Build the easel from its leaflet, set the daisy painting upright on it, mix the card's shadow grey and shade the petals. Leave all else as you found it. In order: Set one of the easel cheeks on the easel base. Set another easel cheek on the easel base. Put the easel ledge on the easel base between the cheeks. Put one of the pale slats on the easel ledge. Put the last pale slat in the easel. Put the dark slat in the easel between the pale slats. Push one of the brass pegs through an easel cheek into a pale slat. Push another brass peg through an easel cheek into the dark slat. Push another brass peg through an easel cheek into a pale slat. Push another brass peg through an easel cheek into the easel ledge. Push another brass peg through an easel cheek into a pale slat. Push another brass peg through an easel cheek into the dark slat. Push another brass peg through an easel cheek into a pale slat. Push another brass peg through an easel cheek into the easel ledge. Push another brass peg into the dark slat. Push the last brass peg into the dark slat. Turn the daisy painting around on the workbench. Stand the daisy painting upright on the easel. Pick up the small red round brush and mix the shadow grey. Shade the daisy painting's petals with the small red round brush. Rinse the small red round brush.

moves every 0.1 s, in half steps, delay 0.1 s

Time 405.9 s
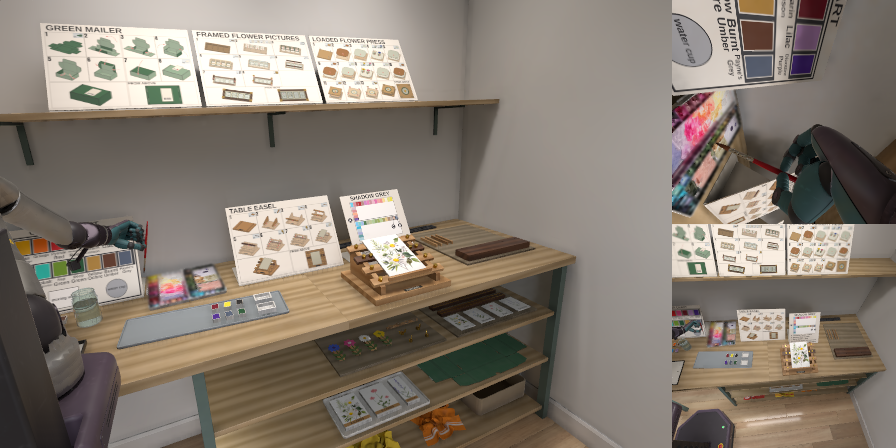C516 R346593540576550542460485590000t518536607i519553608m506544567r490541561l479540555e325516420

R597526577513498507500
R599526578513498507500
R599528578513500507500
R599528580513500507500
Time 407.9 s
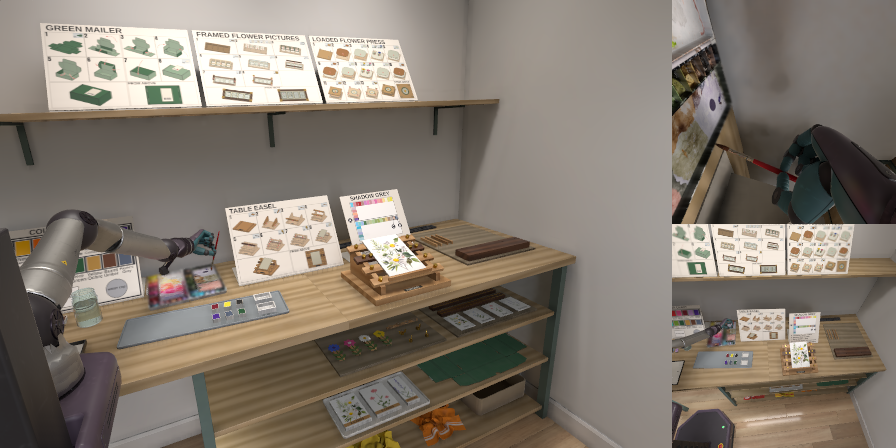C516 R384615585571549550462467586000t518536606i519553608m506544567r490541561l479540555e347555457

hold
hold
hold
R506512501499500504500
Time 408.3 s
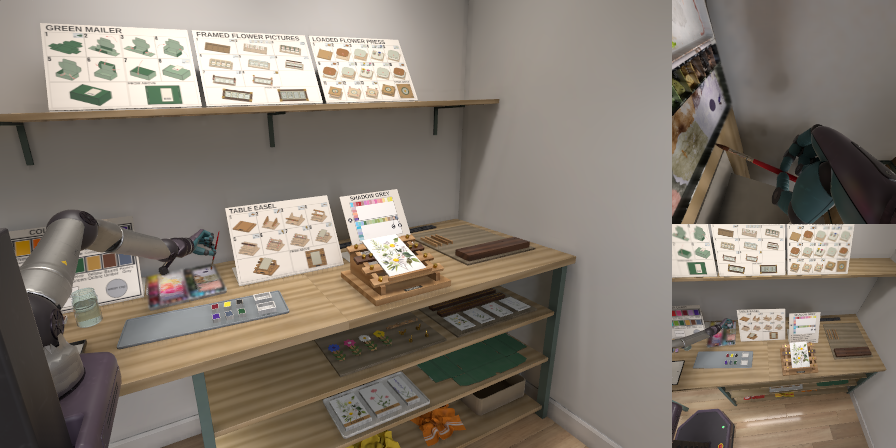C516 R383615585571549550462467586000t518536606i519553608m506544567r490541561l479540555e347555457

R509526504500500508500
R509536504
R502530500
R486520491500498502500
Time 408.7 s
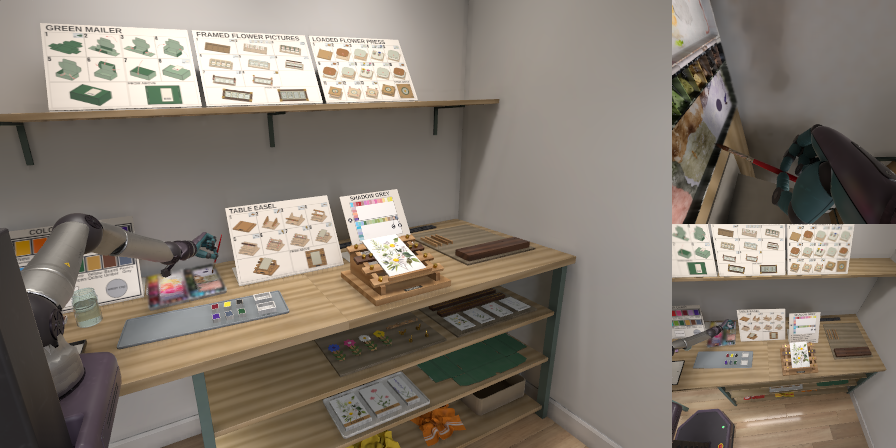C516 R385619586570552550463465586000t518536606i519553608m506544567r490541561l479540555e348557458

R471506483
R460500477
R457498474
R464498469
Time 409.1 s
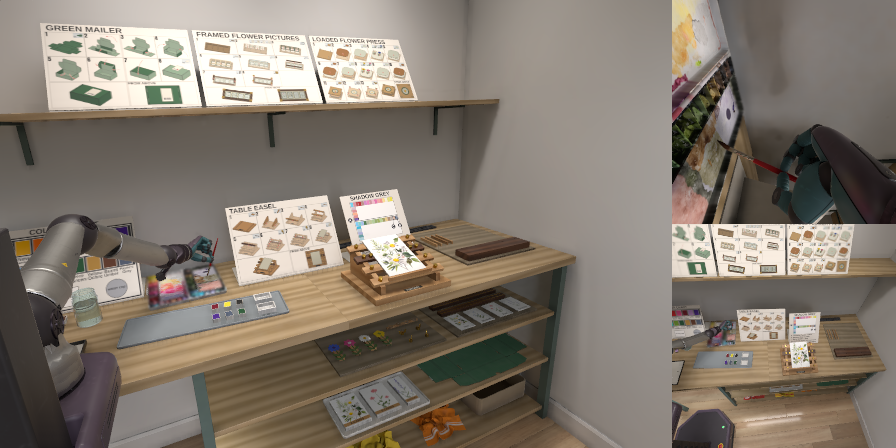C516 R380621583569552551463465586000t518536606i519553608m506544567r490541561l479540555e346558457

R475500464
R495498458
R512498456
R526498465
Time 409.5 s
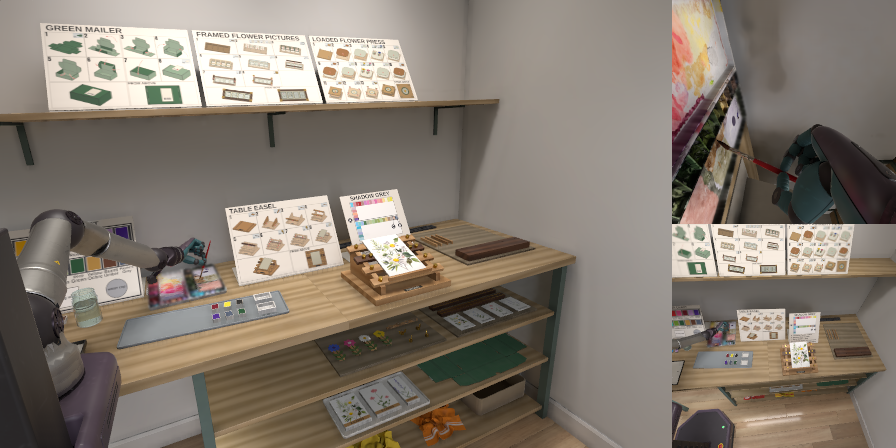C516 R376621577569552551463465586000t518536606i519553608m506544567r490541561l479540555e340554454

R537498480
R544500498
R549500511
R547498519
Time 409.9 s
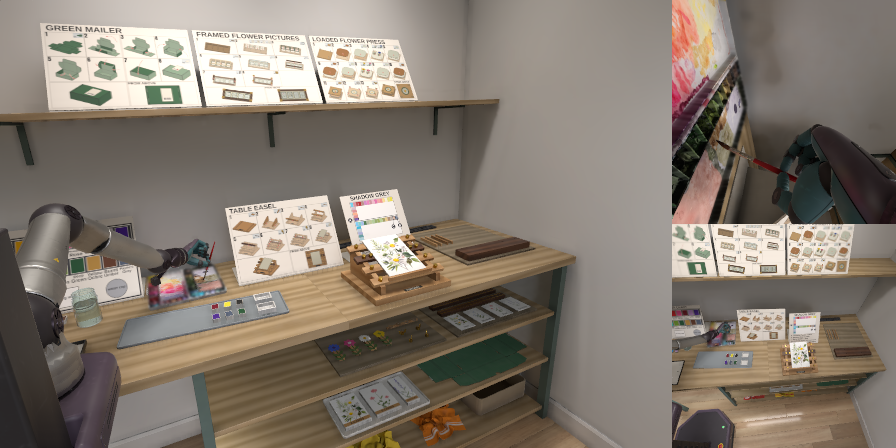C516 R380621574569552551463465586000t518536606i519553608m506544567r490541561l479540555e341550453

R545496520
R532484513t500502500
R517472506
R504462499e495482493
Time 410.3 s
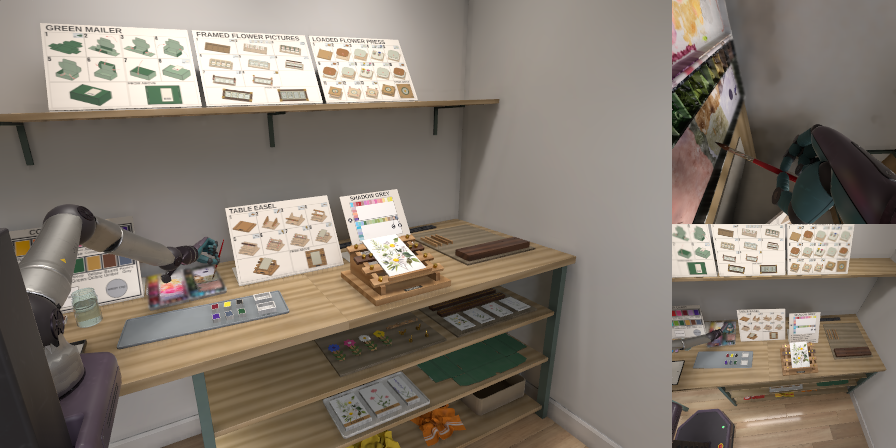C516 R388620578569552550463465586000t518536606i519553608m506544567r490541561l479540555e346552456

R500460498
R500470498
hold
hold
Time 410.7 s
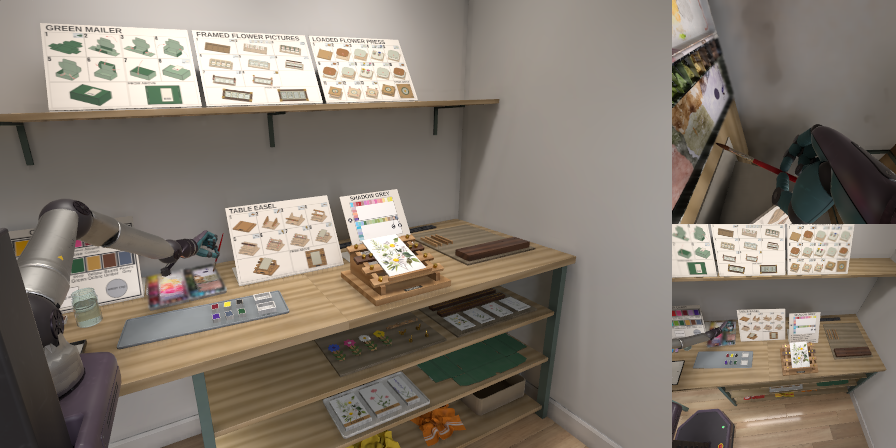C516 R388615578569552551463465586000t518536607i519553608m506544567r490541561l479540555e346548455

hold
R508470473
R517446444
R527440410
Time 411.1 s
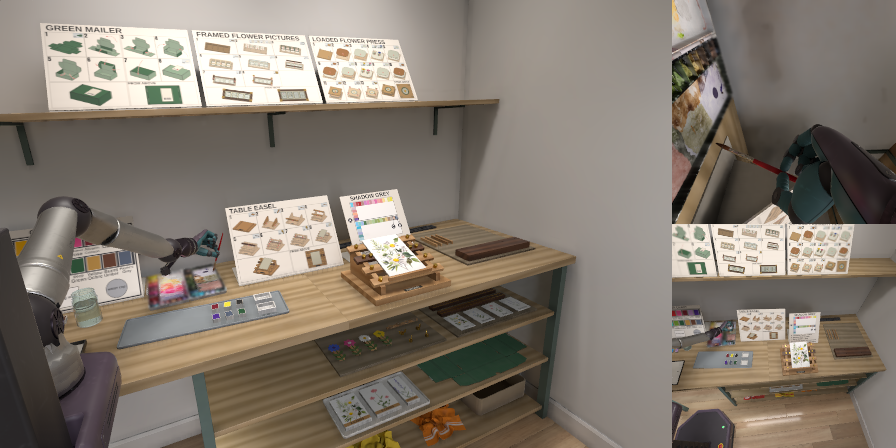C516 R389612576569552551463466586000t518536607i519553608m506544567r490541561l479540555e346547454

R532458384e511394451
R535474373
R534478368
R533464372
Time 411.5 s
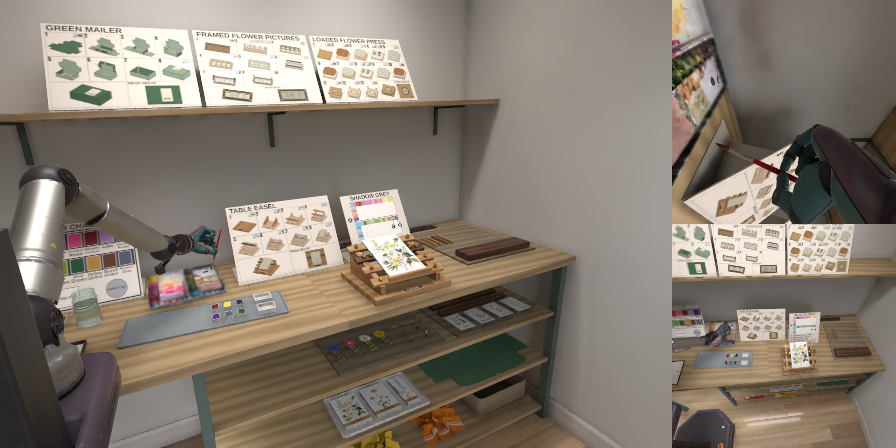C516 R394605557569552551462465586000t518536607i519553608m506544567r490541561l479540555e348528446

R533446380e520410431
R529418400
R524396423
R515378452
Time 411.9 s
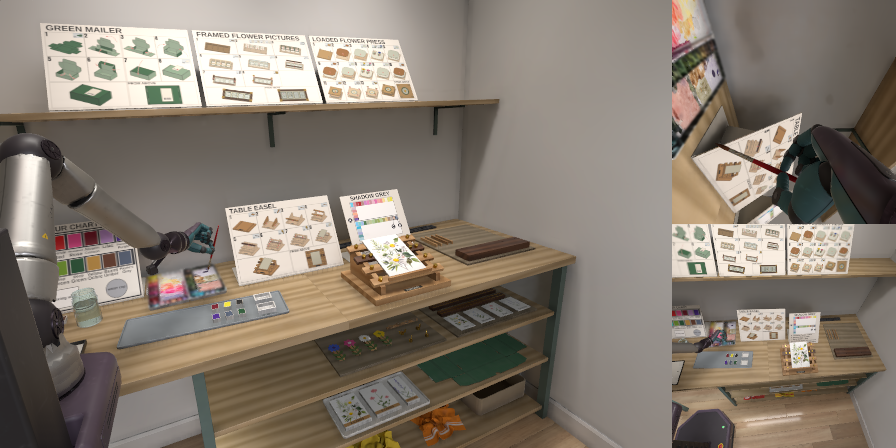C516 R399594538569552551462465586000t518536607i519553608m506544567r490541561l479540555e352512435

R508370473e513432409
R502370474498502502500e509440406
R498378463497502505500e514442401
R498404446490498516500e538442396
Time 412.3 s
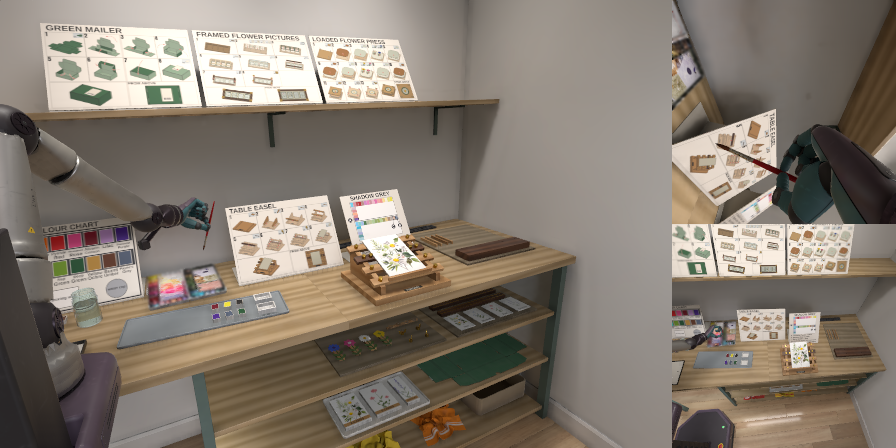C516 R400573532569552551463466586000t518536607i519553608m506544567r490541561l479540555e355499419

R496434436481496529500e554448397
R497462423475494537500e562456399
R495478413475492539500e562464399
R493488404474492541500
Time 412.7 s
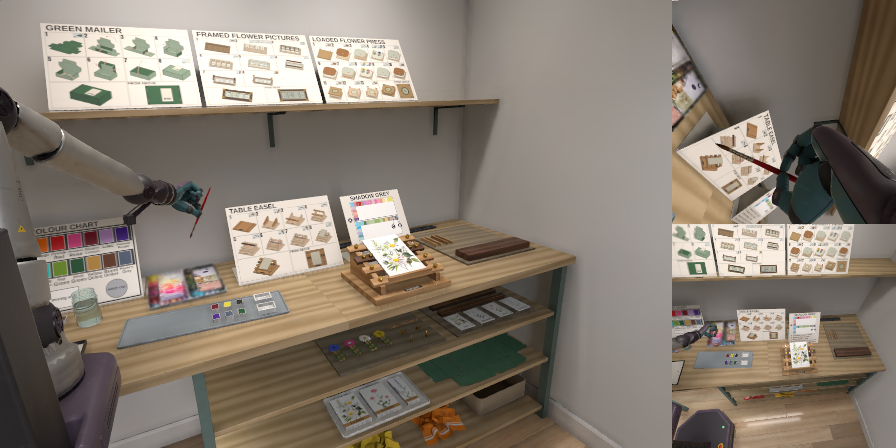C516 R398562521558568546466469589000t518536607i519553608m506544567r490541561l479540555e363489401

R494492400474492541500
R494494398472494541500
R494494398472492541500
R492494400472492541500
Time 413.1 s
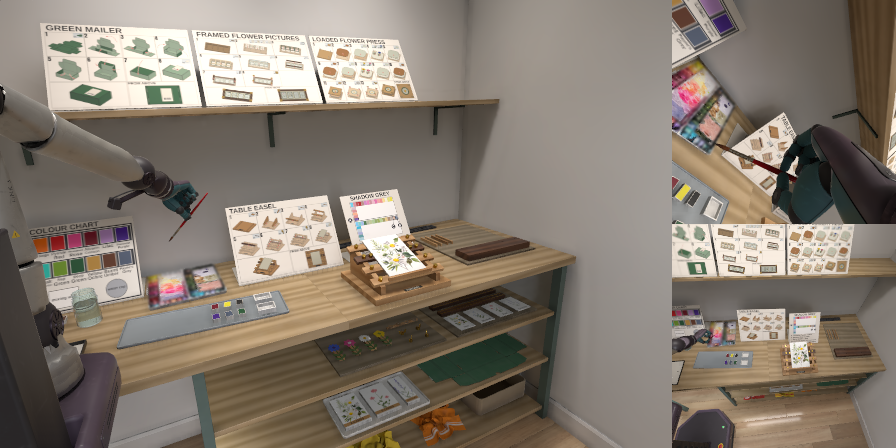C516 R396562504538585536469475592000t518536607i519553608m506544567r490541561l479540555e373485384

R492496400472492541500t500503498r500500499l500500499
R492498400471492538500
R494502402471492538500
R496512411471494538500
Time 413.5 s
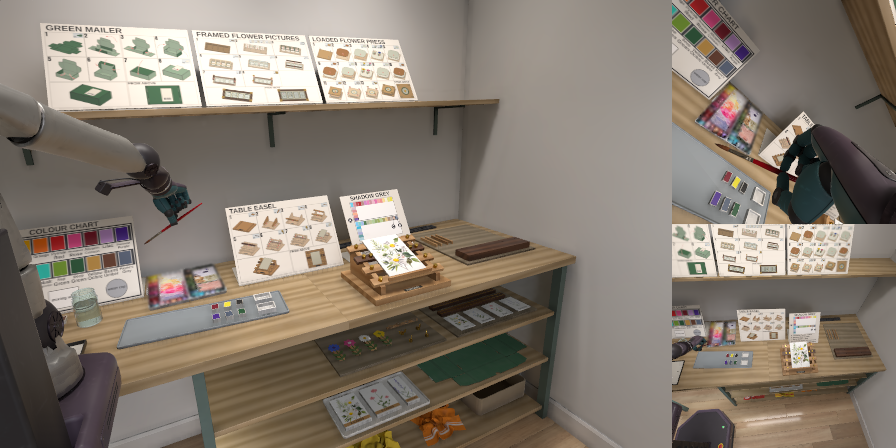C516 R394561486515596523469483593000t518536606i519553608m506544567r490541560l479540554e378485370

R496530419471494537500
R495562431475494529500
R495592439483496523500
R497616452486496515500
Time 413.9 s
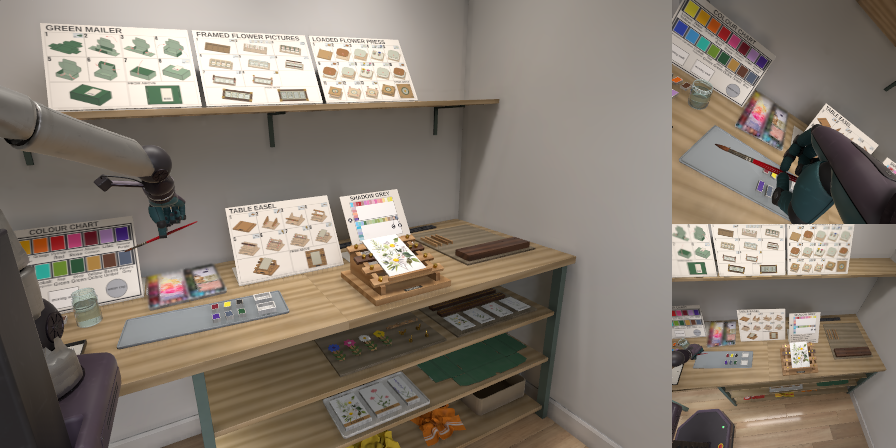C516 R392568471495600507468491594000t518536606i519553608m506544567r490541560l478540554e379486366

R499628461489498512500
R499634467490498510500
R501634469490498510500
R501634469491498510500
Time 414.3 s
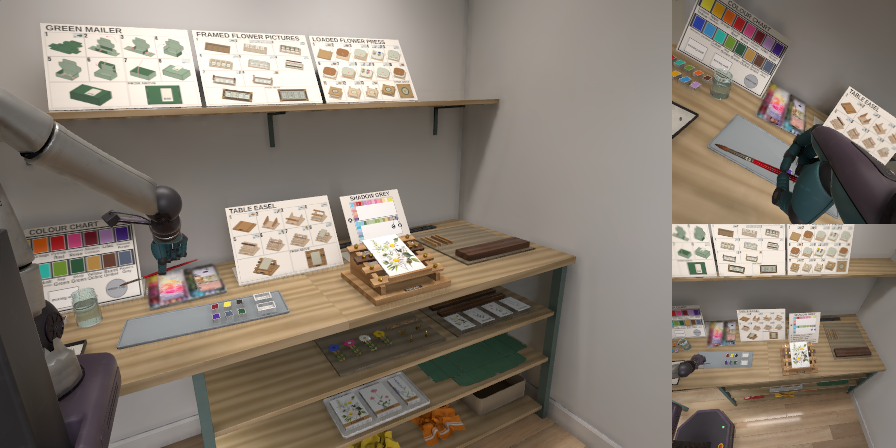C516 R391590464487599501467495594000t518536606i519553608m506544567r490541560l478540554e376485378

R501634469491498510500
R499634469491498510500
R498632471491498510500
R499626475492498508500
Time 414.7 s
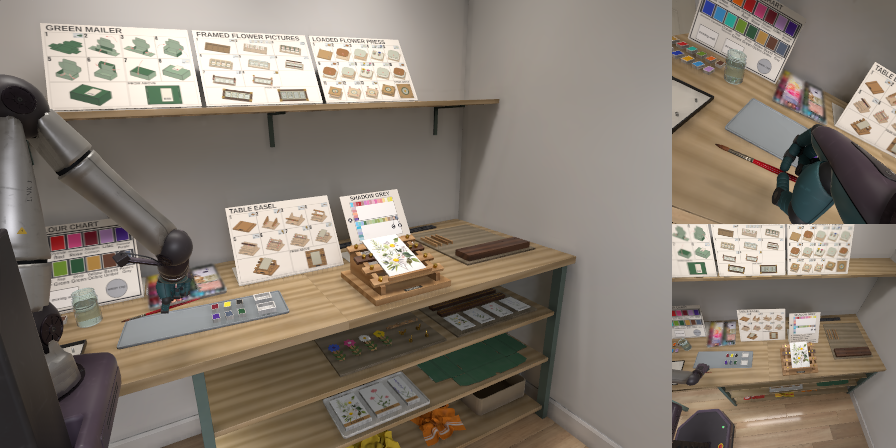C516 R390613459480598495466498594000t518536606i519553608m506544567r490541560l478540554e374490404

R501618480494498507500
R501608488
R500594492500500502500
R501562496
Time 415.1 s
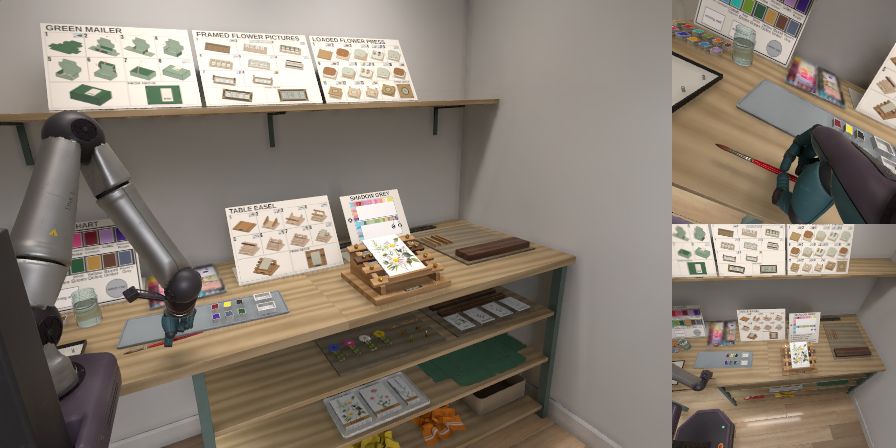C516 R390634456476597491465500594000t518536606i519553608m506544567r490541560l478540554e379503429

R501530496
hold
hold
hold
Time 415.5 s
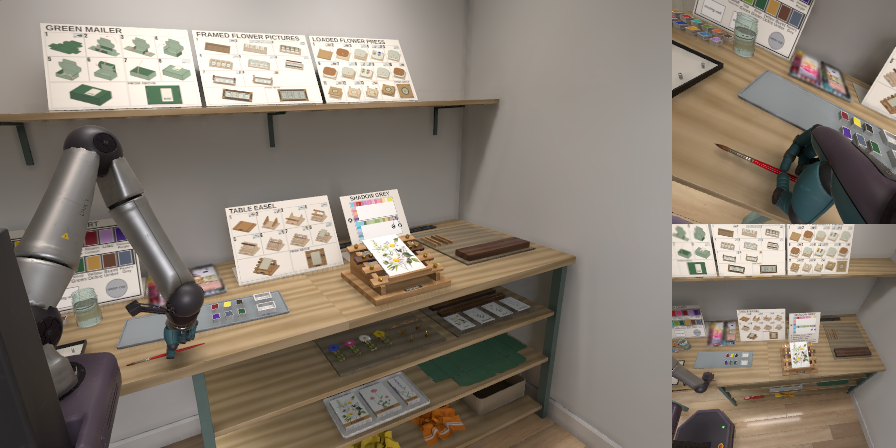C516 R390639455476597491465500594000t518536606i519553608m506544567r490541560l478540554e382509437

hold
hold
R500512500
R500526500500500502500
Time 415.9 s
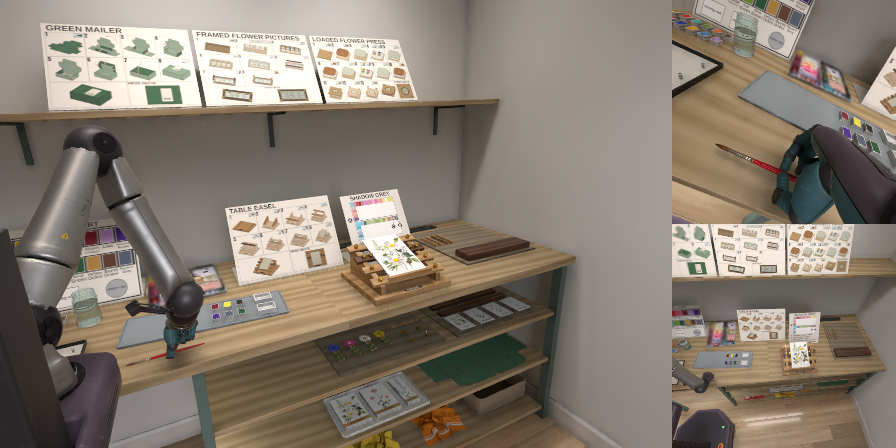C516 R390640455476597491465500594000t518536606i519553608m506544567r490541560l478540554e382509437

R500532500
R500526500
Rt500502500r500500501l500500501
R500506498
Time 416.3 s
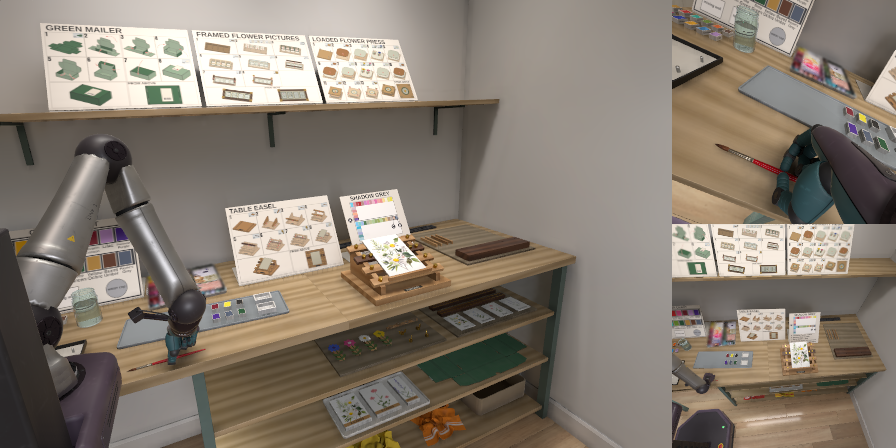C516 R390644456475597491465500594000t518536606i519553608m506544567r490541560l478540554e384514441

hold
hold
hold
Rt500501500i500499500
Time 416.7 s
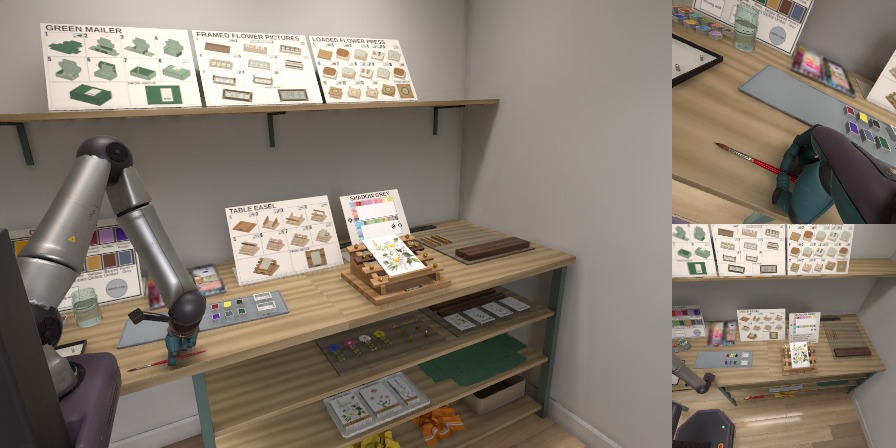C516 R390645456475597491465500594000t518536607i519553608m506544567r490541561l478540555e384514441

Rt500499500i500501500
Rt500496500i500503500
Rt500494500i500506500
Rt500492500i499512499m500500502r500500502l500500502
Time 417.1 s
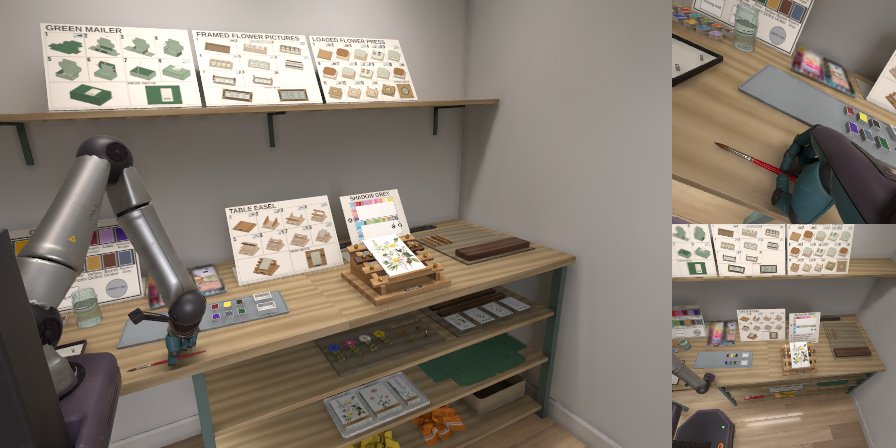C516 R390645456476597491465500594001t518534606i519555608m506544568r490541561l478540555e384514441

Rt500496500i498509500m500499505l501499503
Rt500499500
R500496498m500500504r500500502l501499502
R500484498r500500502
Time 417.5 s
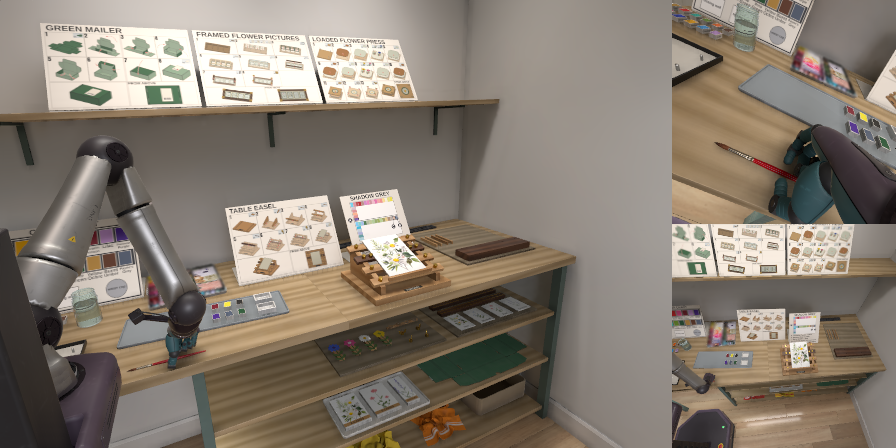C516 R390645456475597491465500594010t518529606i518565608m506543572r490541563l479539558e384514441

R500468498t499494500i499506500m500500502l500500501
R500442498t498489501i499512499r500499501l500500501
R500420498i499511499r500499501e470434432
R498404498t498493500
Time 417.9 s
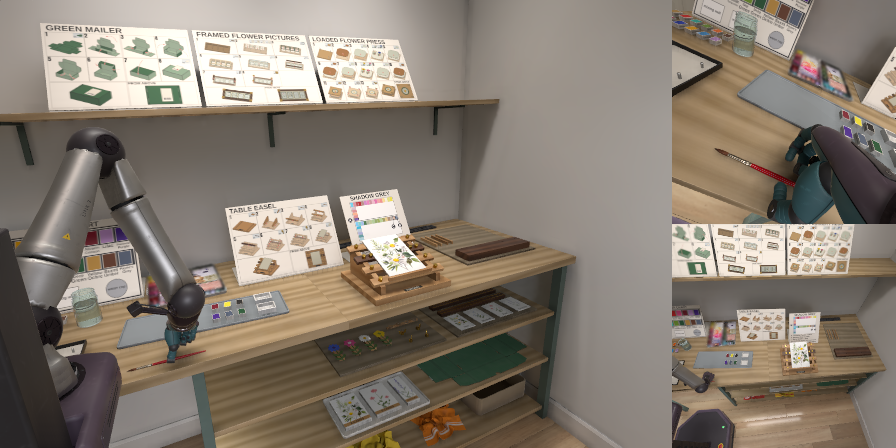C516 R390639456476597491465500594021t517522607i517573608m506543574r490541565l479539559e383510438

R498398498r500500501
R498398498t500498499
R500402498t501499500
R502432498
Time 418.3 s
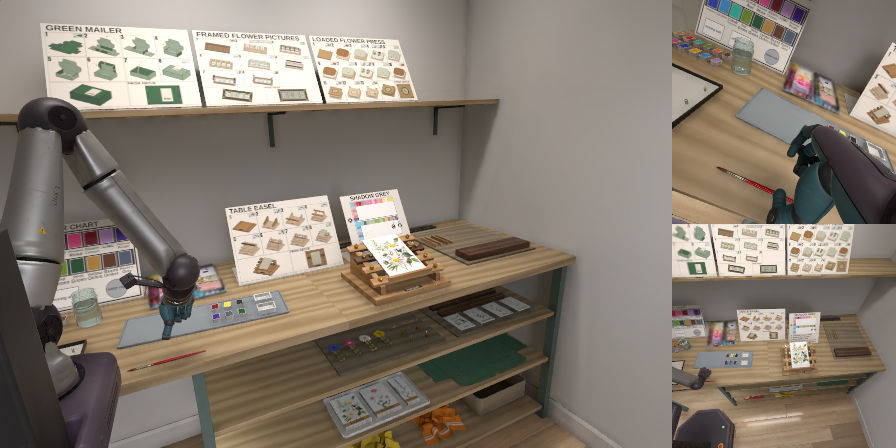C516 R390621456476597491465500594028t516517607i516577607m506543574r490540566l479539560e377497421

R502464498
hold
hold
hold
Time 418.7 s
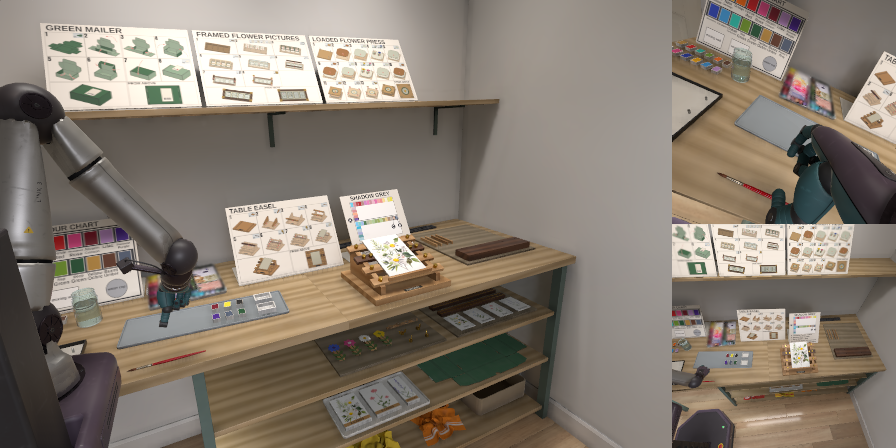C516 R390615456476597491465500594028t516517607i516577607m506543574r490540566l479539560e375492411

hold
hold
R498500500
hold
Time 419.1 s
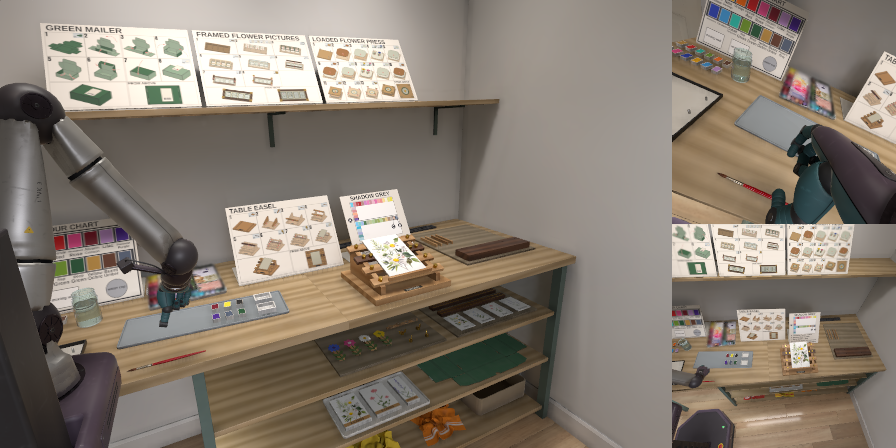C516 R390615456476597491465500594028t516517607i516577607m506543574r490540566l479539560e375492411

hold
hold
hold
hold
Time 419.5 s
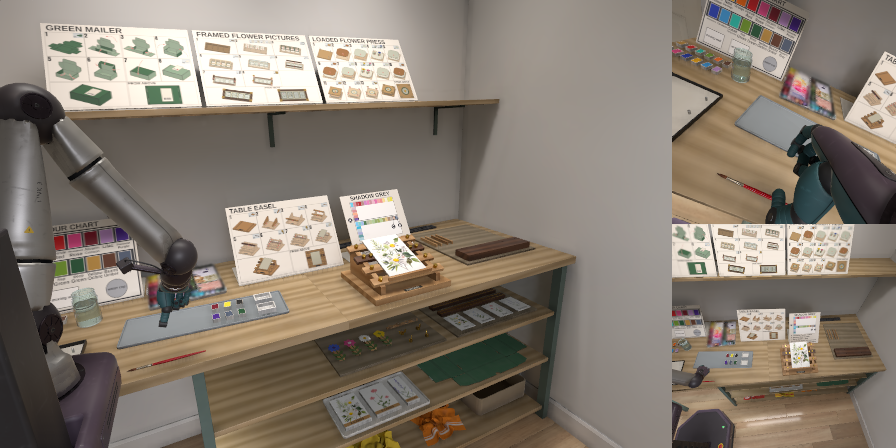C516 R390615456476597491465500594028t516517607i516577607m506543574r490540566l479539560e375492411

hold
hold
hold
hold
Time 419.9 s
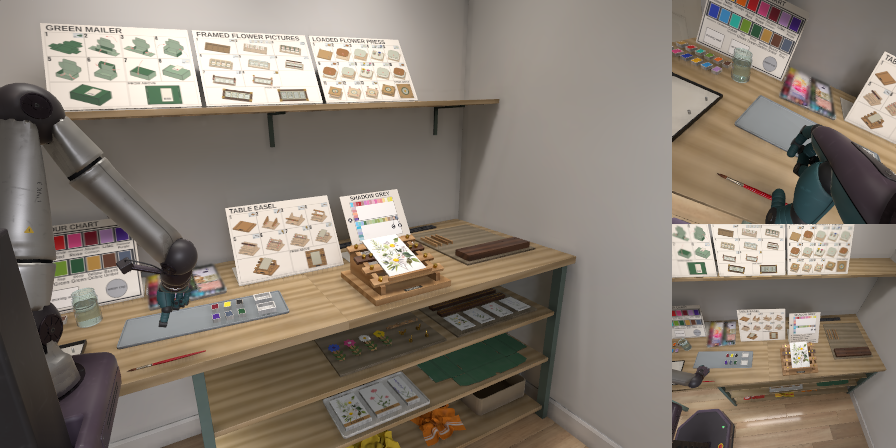C516 R390615456476597491465500594028t516517607i516577607m506543574r490540566l479539560e375492411

hold
hold
hold
hold
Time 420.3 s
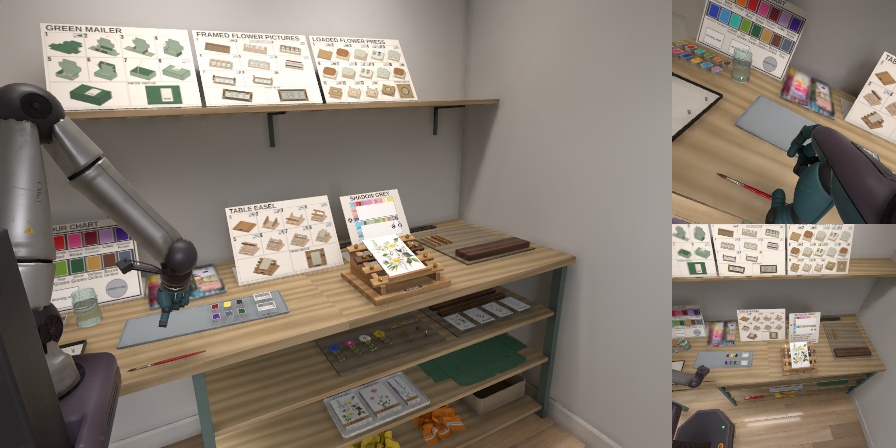C516 R390615456476597491465500594028t516517607i516577607m506543574r490540566l479539560e375492411

hold
hold
hold
hold
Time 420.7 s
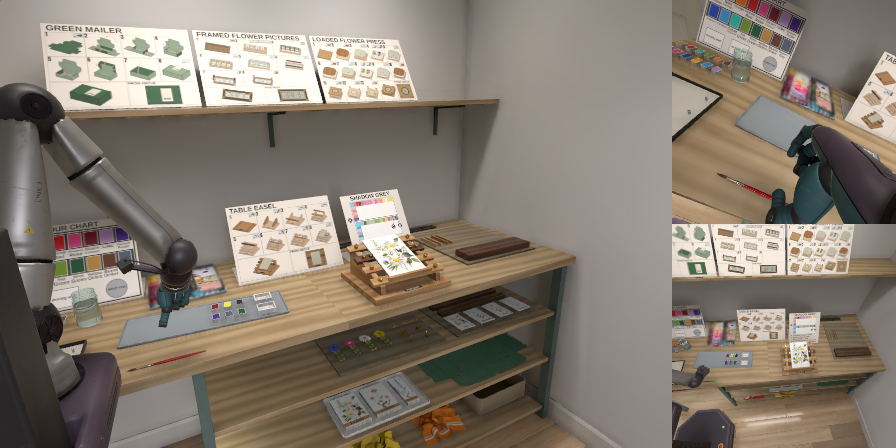C516 R390615456476597491465500594028t516517607i516577607m506543574r490540566l479539560e375492411

done
